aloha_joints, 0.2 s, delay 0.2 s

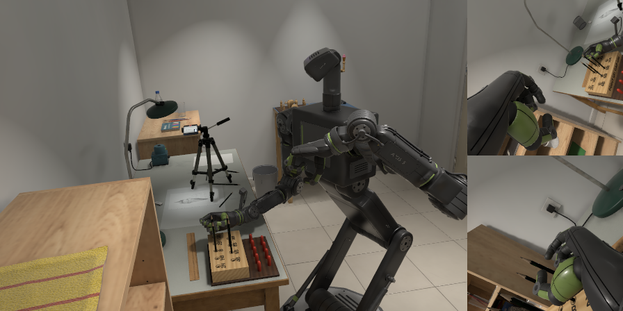R joints -8 9 -16 100 39 12 63, 497 -105 142, 65 73 21, 75 -67 0, 10, tips 18 28 107, 18 63 108, 7 44 68, -10 41 59, -22 41 54. L joints 51 76 -11 119 111 -76 -25, 390 274 417, 34 -12 -93, -40 88 -26, 10, tips 18 -29 106, 18 -64 108, 7 -44 74, -10 -40 66, -21 -39 60. Torso joints 412. Base. Camera 952 1002 837, -43 -83 -34, -87 48 -8
[0.885, 1.329, -0.187, 2.071, 1.941, -1.333, -0.442, 0.10, 0.018, -0.029, 0.106, 0.018, -0.064, 0.108, 0.007, -0.044, 0.074, -0.010, -0.040, 0.066, -0.021, -0.039, 0.060, -0.144, 0.150, -0.280, 1.750, 0.683, 0.208, 1.108, 0.10, 0.018, 0.028, 0.107, 0.018, 0.063, 0.108, 0.007, 0.044, 0.068, -0.010, 0.041, 0.059, -0.022, 0.041, 0.054, 0.412, 0.000, 0.000, 0.000]

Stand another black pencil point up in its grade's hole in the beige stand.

[0.885, 1.329, -0.187, 2.072, 1.941, -1.333, -0.441, 0.10, 0.018, -0.029, 0.106, 0.018, -0.064, 0.107, 0.006, -0.043, 0.074, -0.010, -0.040, 0.066, -0.021, -0.039, 0.060, -0.216, 0.186, -0.239, 1.855, 0.699, 0.172, 1.114, 0.09, 0.018, 0.029, 0.107, 0.018, 0.064, 0.107, 0.007, 0.044, 0.074, -0.010, 0.041, 0.065, -0.021, 0.039, 0.059, 0.412, 0.000, 0.000, 0.000]
